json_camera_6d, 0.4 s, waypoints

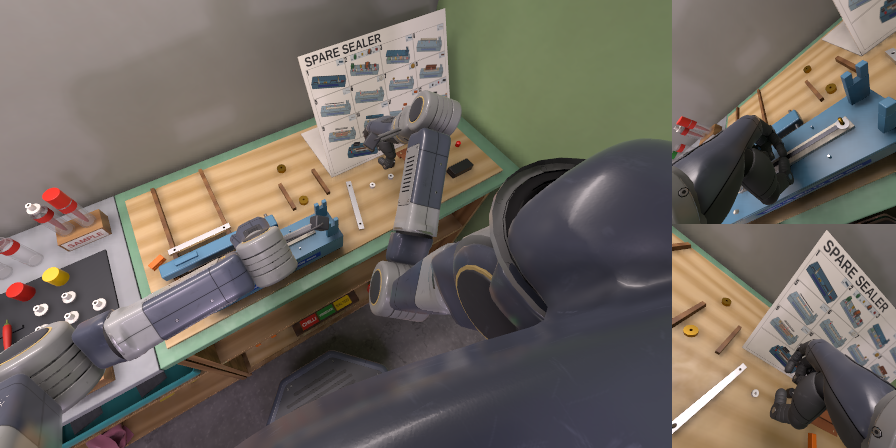R 98 -160 746, 0 50 87, -46 -77 44, 15, tips 17 26 106, 17 68 108, 6 43 74, -10 40 66, -22 39 59. L -145 59 670, 0 50 87, 53 74 -42, 0, tips 17 -37 105, 19 -52 107, 7 -44 68, -10 -41 60, -21 -40 55. Base. Head -30 60. Camera 683, 0 -50 -87
{"right": {"position": [0.098, -0.160, 0.746], "rotation": [-0.886, 0.402, -0.232, -0.464, -0.766, 0.444], "gripper": 0.015, "thumb": [0.017, 0.026, 0.106], "index": [0.017, 0.068, 0.108], "middle": [0.006, 0.043, 0.074], "ring": [-0.010, 0.040, 0.066], "little": [-0.022, 0.039, 0.059]}, "left": {"position": [-0.145, 0.059, 0.670], "rotation": [0.850, -0.454, 0.268, 0.527, 0.737, -0.423], "gripper": 0.000, "thumb": [0.017, -0.037, 0.105], "index": [0.019, -0.052, 0.107], "middle": [0.007, -0.044, 0.068], "ring": [-0.010, -0.041, 0.060], "little": [-0.021, -0.040, 0.055]}, "base": [0.000, 0.000, 0.000], "head": [-0.524, 1.046]}

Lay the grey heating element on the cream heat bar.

{"right": {"position": [0.098, -0.120, 0.812], "rotation": [-0.886, 0.402, -0.232, -0.464, -0.766, 0.445], "gripper": 0.013, "thumb": [0.017, 0.027, 0.106], "index": [0.017, 0.068, 0.108], "middle": [0.006, 0.043, 0.073], "ring": [-0.010, 0.040, 0.066], "little": [-0.022, 0.039, 0.059]}, "left": {"position": [-0.146, 0.054, 0.660], "rotation": [0.850, -0.454, 0.268, 0.527, 0.737, -0.423], "gripper": 0.002, "thumb": [0.017, -0.032, 0.106], "index": [0.018, -0.057, 0.107], "middle": [0.007, -0.044, 0.069], "ring": [-0.010, -0.041, 0.060], "little": [-0.021, -0.040, 0.055]}, "base": [0.000, 0.000, 0.000], "head": [-0.524, 1.046]}
